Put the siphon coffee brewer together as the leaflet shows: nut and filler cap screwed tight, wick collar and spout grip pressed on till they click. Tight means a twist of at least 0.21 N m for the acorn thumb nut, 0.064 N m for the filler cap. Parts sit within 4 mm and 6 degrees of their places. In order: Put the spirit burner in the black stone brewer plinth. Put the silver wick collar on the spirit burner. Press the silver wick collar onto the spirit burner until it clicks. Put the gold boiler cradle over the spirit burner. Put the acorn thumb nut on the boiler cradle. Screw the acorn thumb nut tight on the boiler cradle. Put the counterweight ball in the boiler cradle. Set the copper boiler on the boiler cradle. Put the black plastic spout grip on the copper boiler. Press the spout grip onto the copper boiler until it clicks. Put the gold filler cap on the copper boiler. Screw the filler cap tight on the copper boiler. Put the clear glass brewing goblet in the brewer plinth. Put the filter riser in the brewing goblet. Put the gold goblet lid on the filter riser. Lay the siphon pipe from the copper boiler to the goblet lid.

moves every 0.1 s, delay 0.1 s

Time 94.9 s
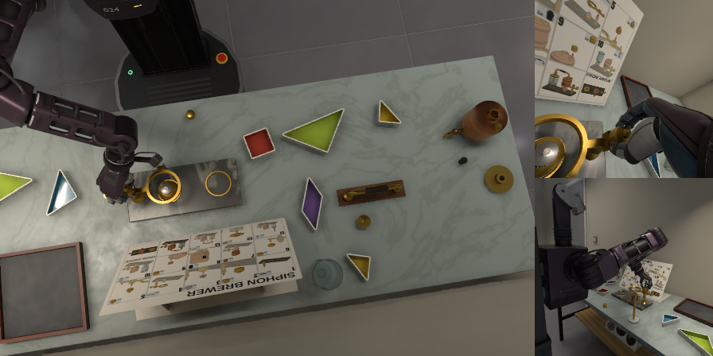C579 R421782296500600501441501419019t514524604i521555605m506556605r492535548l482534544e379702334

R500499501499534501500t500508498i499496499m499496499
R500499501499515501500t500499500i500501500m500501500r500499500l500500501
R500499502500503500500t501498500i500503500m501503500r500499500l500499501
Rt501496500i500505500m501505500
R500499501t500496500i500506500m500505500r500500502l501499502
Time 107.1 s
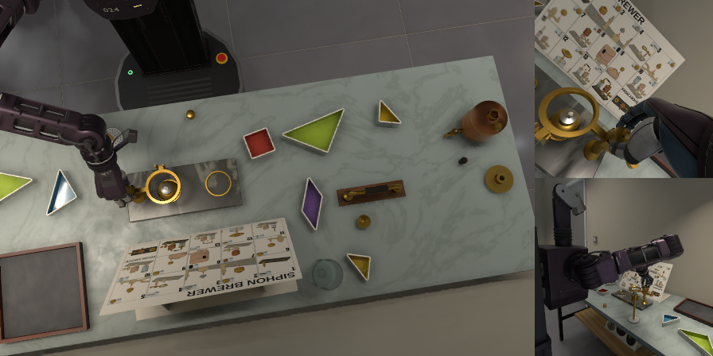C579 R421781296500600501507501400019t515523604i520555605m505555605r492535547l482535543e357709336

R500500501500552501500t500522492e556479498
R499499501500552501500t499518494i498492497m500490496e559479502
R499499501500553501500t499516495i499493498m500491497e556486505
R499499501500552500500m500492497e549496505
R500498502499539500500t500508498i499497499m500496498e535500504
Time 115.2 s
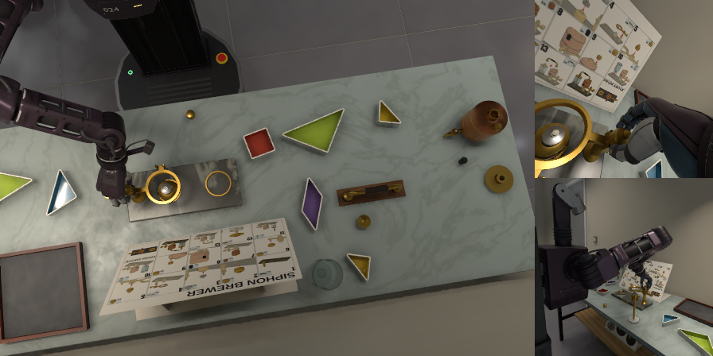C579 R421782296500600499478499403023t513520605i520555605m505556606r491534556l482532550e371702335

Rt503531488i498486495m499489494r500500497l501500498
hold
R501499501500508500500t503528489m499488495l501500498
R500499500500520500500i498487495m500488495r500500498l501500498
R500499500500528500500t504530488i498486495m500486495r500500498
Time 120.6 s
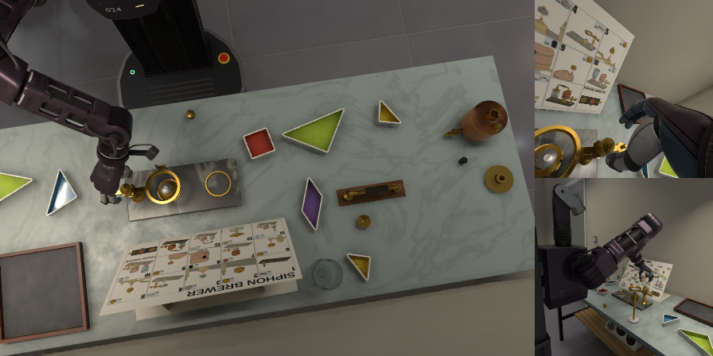C579 R423768296500600500452500412046t512510604i520568605m505568605r492533555l482533550e382689341

B506538493
B507546492
B507552491
B508557490
B509561489
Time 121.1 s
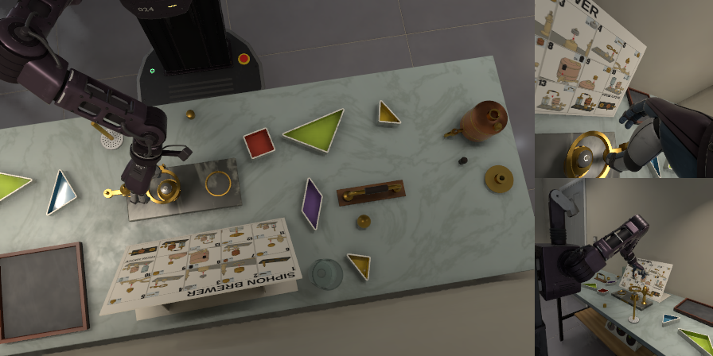C579 R441768296500600500450500413046t512510604i520568605m505568605r492533555l482533550e402689343

B509566488
B509570487
B510571487
B510572487
B510572487
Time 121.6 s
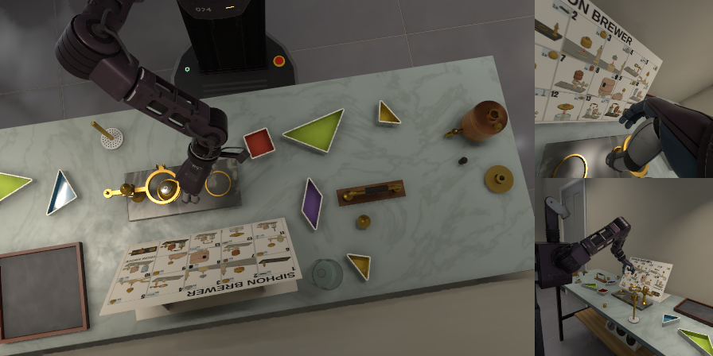C579 R471768296500600500446500416046t512510604i520568605m505568605r492533555l482533550e433689344

B510572487
B510571487
B510568488
B509565488
B509560489
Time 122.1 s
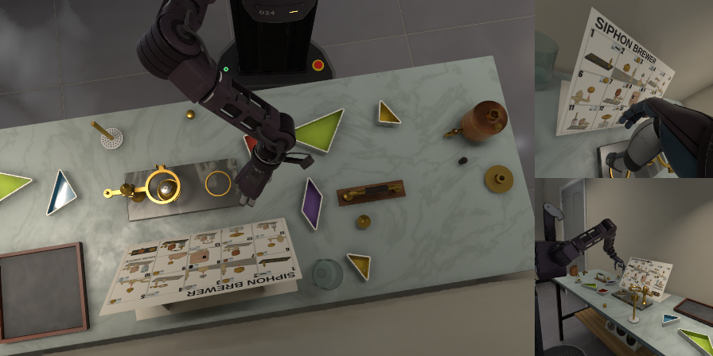C579 R503768294500600500442500418046t512510604i520568605m505568605r492533555l482533550e467689344

B508555490
B507551491
B506545492
B505538493
B504531495
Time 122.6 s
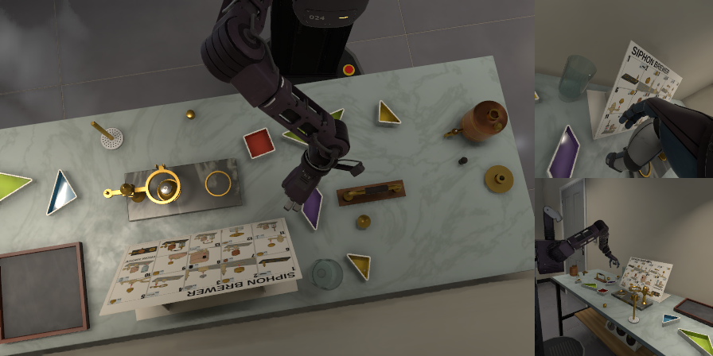C579 R527768291500600500439500420046t512510604i520568605m505568605r492533555l482533550e493689342

B503522496
B502514497
B501507499
hold
hold
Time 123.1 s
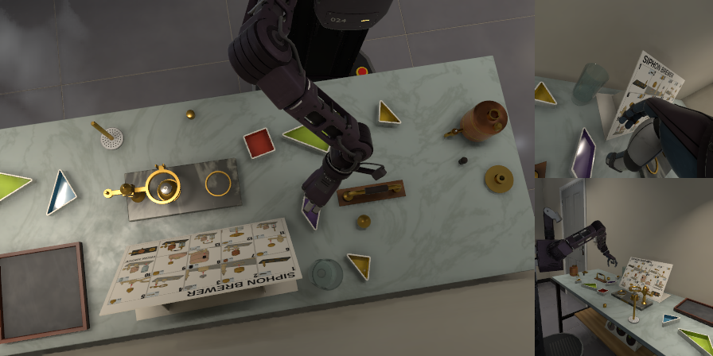C579 R536768290500600500438500421046t512510604i520568605m505568605r492533555l482533550e502689341

R505502500500497500500e498507496
R513506497500494500500e498513493
R521510495500490500500e501518490
R526514493500486500500e503522488
R530517492500484500500e508522488
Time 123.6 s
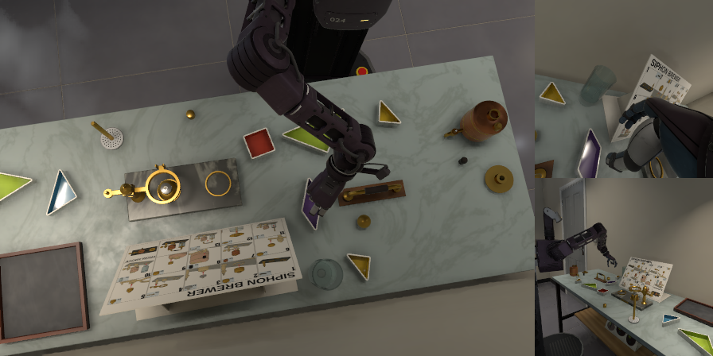C579 R540771288500600500445500416046t512510604i520568605m505568605r492533555l482533550e502694339

R532520492499483500500e509526487
R533522491499482499500e509529487
R533524491500482499500e508532488
R533527491500482500500e507541488
R531530492499483500500e509541490
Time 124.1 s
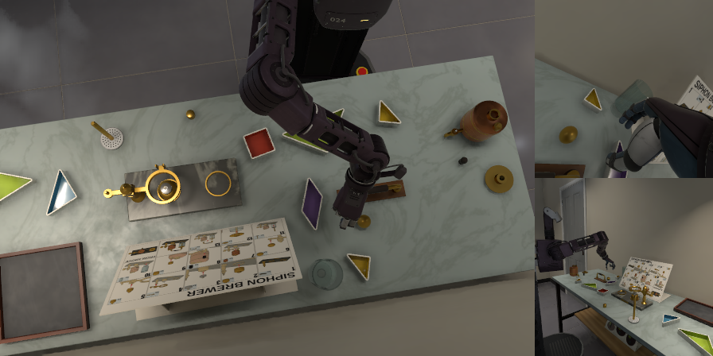C579 R556781283500600501473500404046t512510604i520568605m505568605r492533555l482533550e507708332

R527532493499485499500
R521531495499488499500e509530496
R514526498499493499500e505530497
R507520499500496500500
R502510500
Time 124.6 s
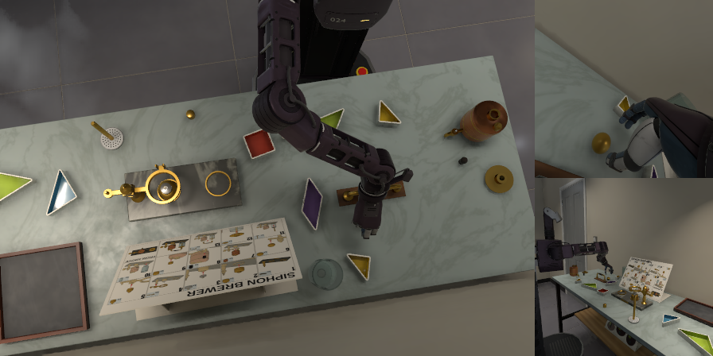C579 R568797280500600500496500400046t512510604i520568605m505568605r492533555l482533550e512726329

hold
hold
hold
R501506501499501499500
R502513501
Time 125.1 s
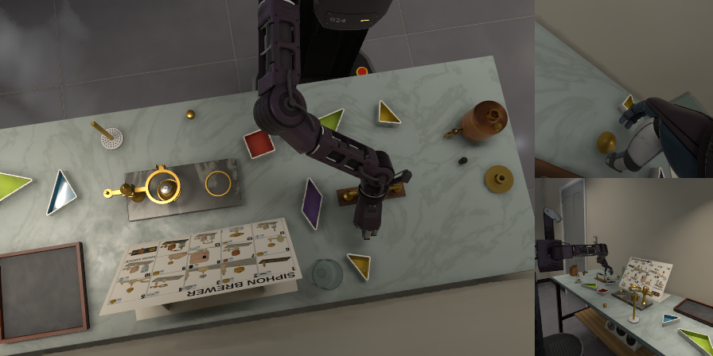C579 R569800280500600500498500400046t512510604i520568605m505568605r492533555l482533550e512728329

R502517501
R501518501
R500516501
R500512501
R500506501
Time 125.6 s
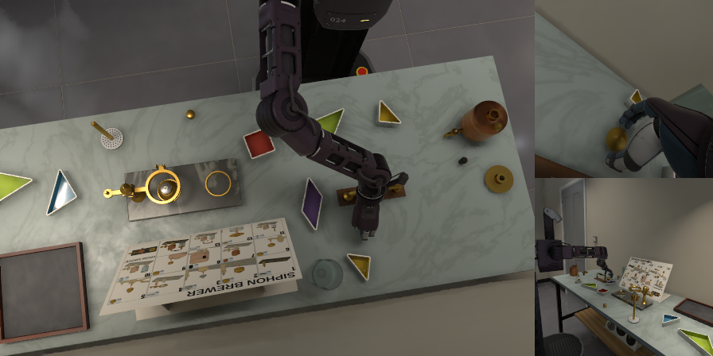C579 R569808280501600500497500400046t512510604i520568605m505568605r492533555l482533550e513735329

R501502501
hold
Rt501507500i500494500m500494500
Rt501513500i500488500m500488500
Ri500488500m500488500
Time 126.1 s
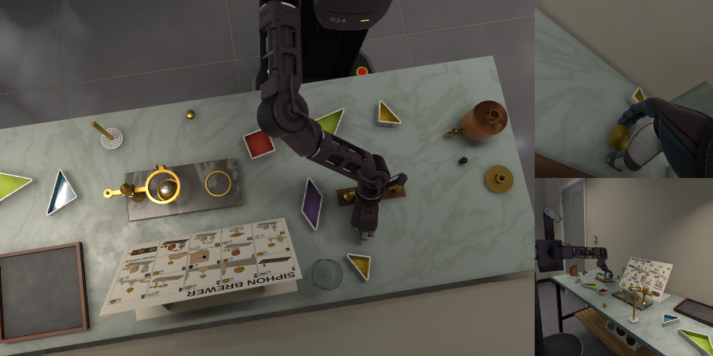C579 R569810279501600500497500400040t512513604i520565606m505566605r492533555l482533550e514736329

Rt500505499i500498499m500498499
Rt500510498i499497499m500497498r500501498l500500498
Rt501517496i499494498m500494497r500500497
Ri499492498m500492497l501500498
R500496501t502516496i499491498m500491498r500500498l501501498
R500492501t501516496i499490498r500500498
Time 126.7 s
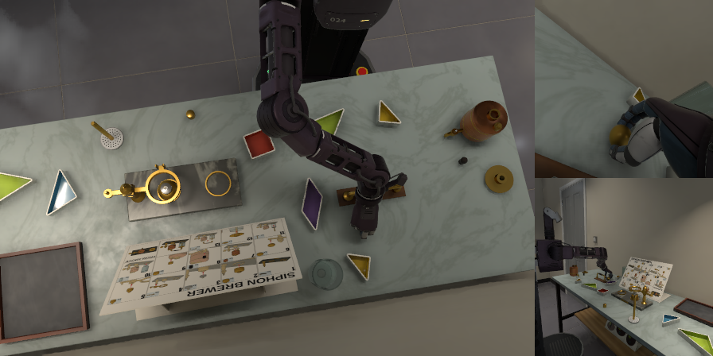C579 R569810279501600500497500400028t513520604i520560605m505560605r492533553l482533548e514736329

R501485501i499491498r500500498l500500498
R501480501m500491497r500500498l500500498
R501477501e497483499
R501478501t502517495r500500498l500500498e498484500
R500486500e499490500
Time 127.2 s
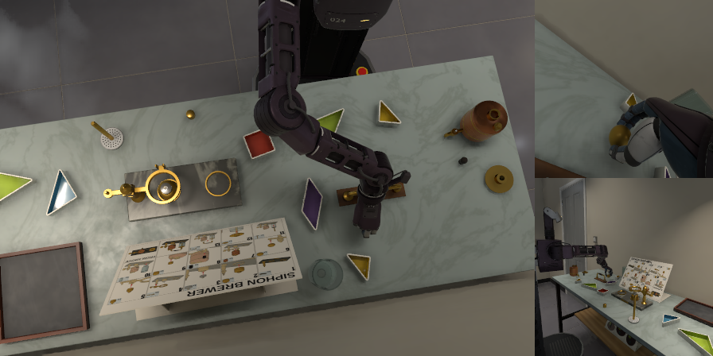C579 R569801279501600500497500400027t513520604i520559605m505560605r492534550l482533545e512731329

R500495501
Rr499501499l500501499
R501498501
hold
hold
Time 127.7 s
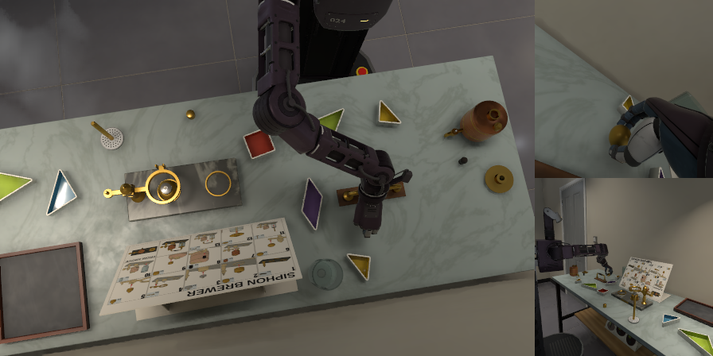C579 R569799279501600500497500400027t513520604i520559605m505560605r491534548l482534543e512728329

R499490501r500501499l500501500
R495480501
R484470502
R473465504500501500500
R462464505e464473508
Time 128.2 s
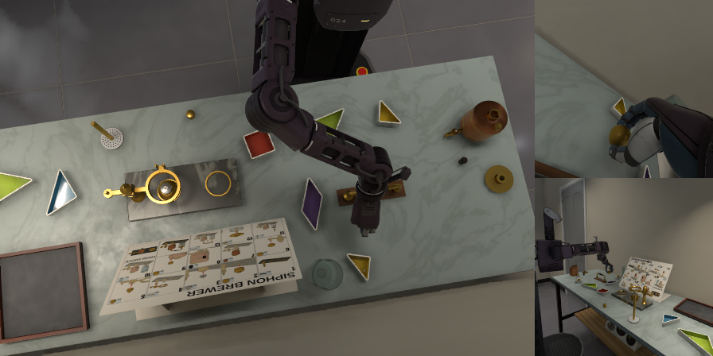C579 R565790280501600499497500400027t513520604i520559605m505560605r491535547l482535543e508724329

R456467505500502500500e460474512
R452472505e457480515
R450477506501502501500e456485518
R448479506e456487521
R448481506500502500500e459490523
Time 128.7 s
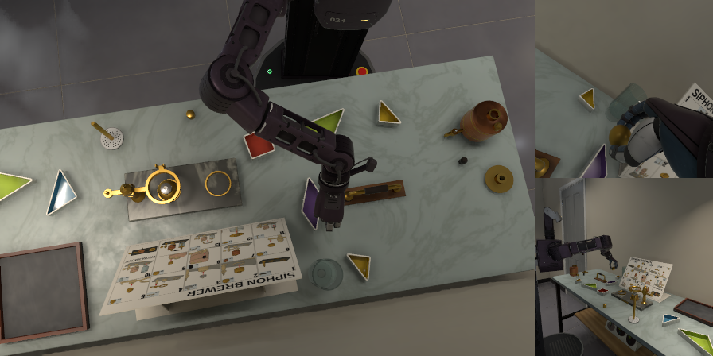C579 R541776282501600500493500400027t513520604i520559605m505560605r491535547l482535543e486713336

R448483506500502500500e459493526
R448485506500502501500e460497528
R447486506500502501500e463499529
R447488506500502500500e467499530
R447489506501502500500e469502531
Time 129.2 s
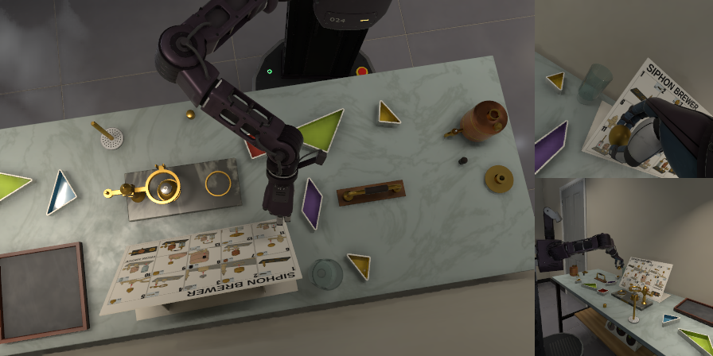C579 R512768285501600499490499401027t513520604i520559605m505560605r491535547l482535543e465710350

R446490506500502501500e471506531
R447491506500502501500e473509531
R446491506500502500500e477507530
R446492506500502500500
R446494506500502501500
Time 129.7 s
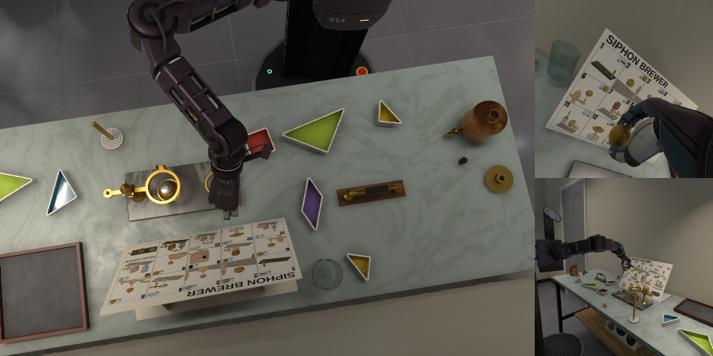C579 R484764288501600499487500401027t513520604i520559605m505560605r491535547l482535543e450712366

R447495506500502501500
R447496506500502500500
R446497506500502500500
R445498506500503501500
R446499506e495504511
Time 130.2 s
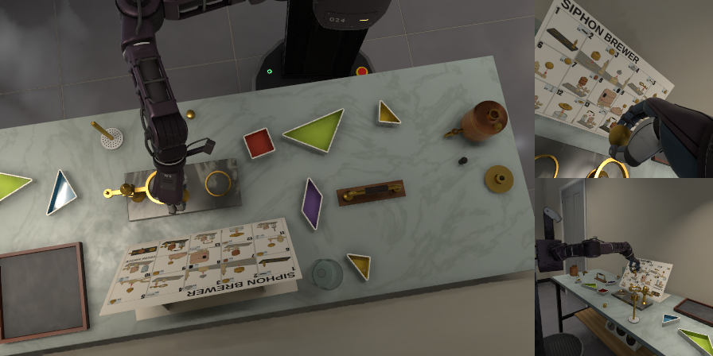C579 R455762290501600499483500401027t513520604i520559605m505560605r491535547l482535543e443718379

R446501506500502500500
R447503505500502500500
R447506506500502501500
R447509506500502501500
R450513506500502501500
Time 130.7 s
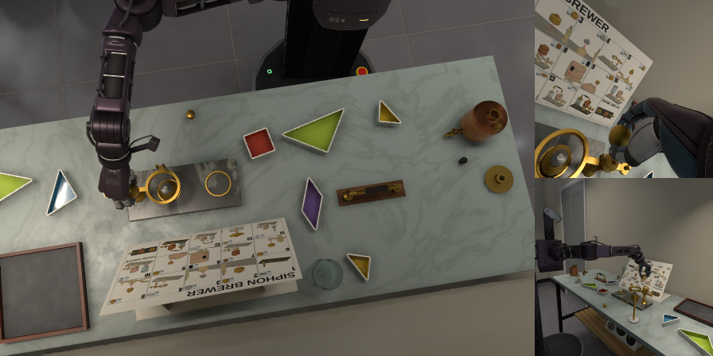C579 R426764293501600500480500402027t513520604i520559605m505560605r491535547l482535543e441721382

R457518504499502501500
R466522503499502501500
R480521502
R492518502
R499509501
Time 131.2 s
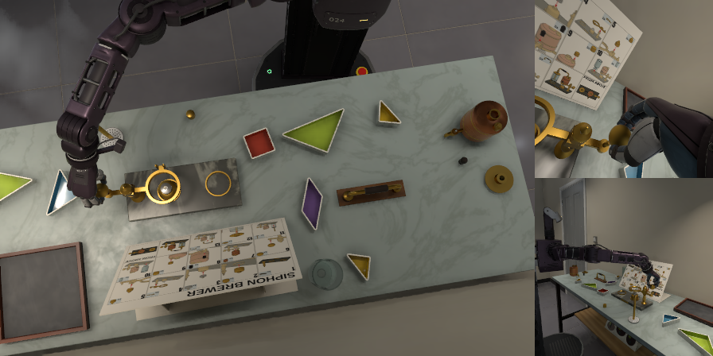C579 R407775295501600499477500403027t513520604i520559605m505560605r491535547l482535543e442725377

hold
R502499501
hold
hold
R503500501
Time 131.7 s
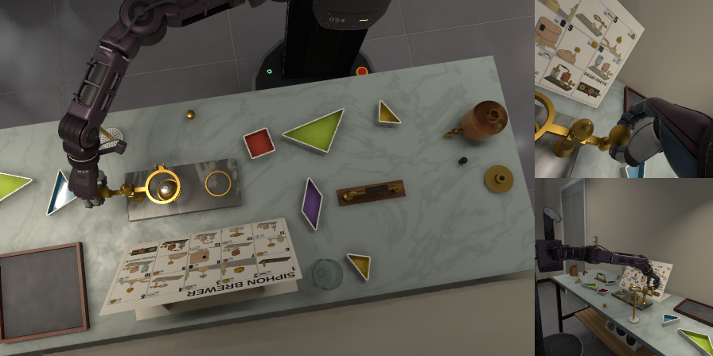C579 R407777295500600499477499403027t513520604i520559605m505560605r491535547l482535543e443726377

R503502501
R503506502
R502509502
R502510501
R501508501
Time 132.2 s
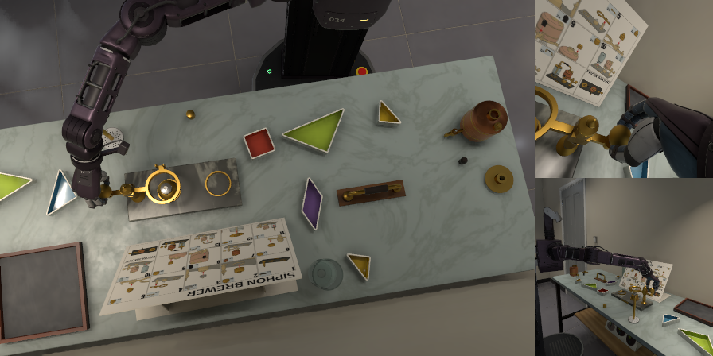C579 R408781295500600499477499403027t513520604i520559605m505560605r491535547l482535543e442727377

R502506501
R502504501
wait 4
R501500501t501509498i499496499m500495498
Rt500499500i500499500m500499500
Rt500498500i500502500m500502500
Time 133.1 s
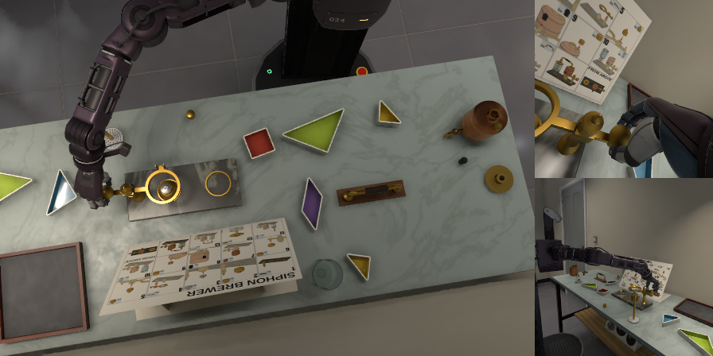C579 R408784295500600499477499403028t513519604i520560605m505560605r491535547l482535543e443729376

Rt500496500i500504500m500504500
Rt500492500i500509500m500509500r500500501l500500501
Rt500492500l500500503
Rt500495500i500505500m500505500r500499505l500499503
Rm500501500r500499504l501498505
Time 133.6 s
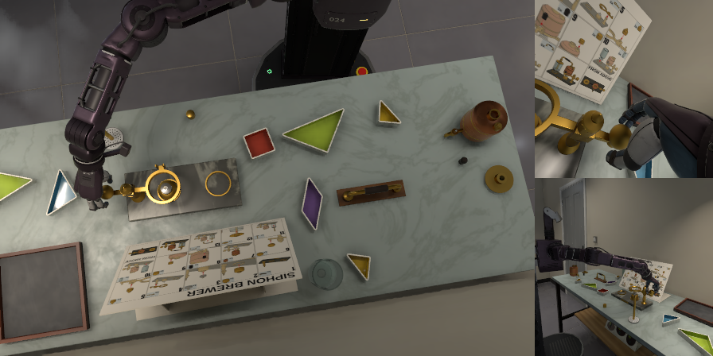C579 R408784295500600499477499403045t513511604i520568605m505569605r491535548l481535545e443729376

Rl501498503
Rr500500502l501499502
Rr500500502l500500501
Rl500500502
Rr500500502
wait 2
R502498501r500500501
R503498501
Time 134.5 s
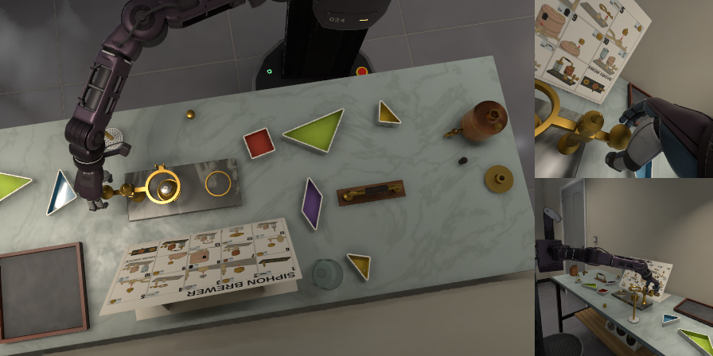C579 R408784295500600499477499403046t513510604i520569605m505569605r492534555l482533550e443729376

hold
hold
hold
R501490500e501494498
R501480500t500501500i500499500m500499500
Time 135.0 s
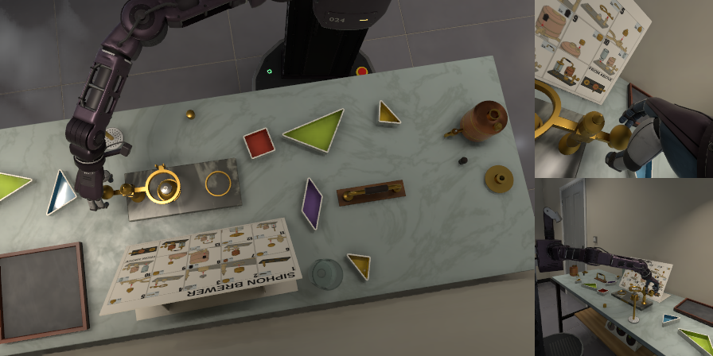C579 R408783295500600499477500403046t513510604i520569605m505569605r492534556l482533550e442729377

R503472500t500506500i499497500m500497500r500500499l500500499
R506471500500499500500t500503500i500496500m500496500r500499500l501500500
R517475496500497500500t500507500i500497500r500500499l500500499
R531482492500495500500t499500500i500499500m500499500r500500501l501500500
R543489490500493500500
